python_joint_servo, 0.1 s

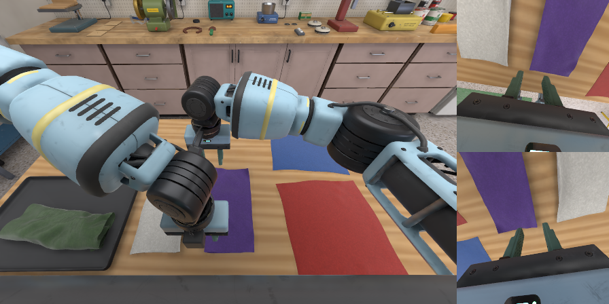R joints 105 2 -87 77 83 -93 -105, 494 48 951, 0 -2 -100, 1 100 -2, 39. L joints 133 17 -114 134 93 -62 110, 285 54 950, -1 -2 -100, -1 -100 2, 39. Torso joints 450. Base. Head 0 49. Camera 166 0 1361, 66 0 -75, 0 -100 0
right.servo_j([1.841, 0.037, -1.512, 1.337, 1.451, -1.620, -1.838])
right.gripper.move(0.039)
left.servo_j([2.317, 0.304, -1.997, 2.333, 1.631, -1.090, 1.926])
left.gripper.move(0.039)
torso.move(0.450)
base.move(0.000, 0.000, 0.000)
head.move(-0.001, 0.849)

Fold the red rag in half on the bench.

right.servo_j([1.846, 0.098, -1.495, 1.410, 1.465, -1.635, -1.828])
right.gripper.move(0.041)
left.servo_j([2.324, 0.247, -1.955, 2.302, 1.676, -1.111, 1.948])
left.gripper.move(0.040)
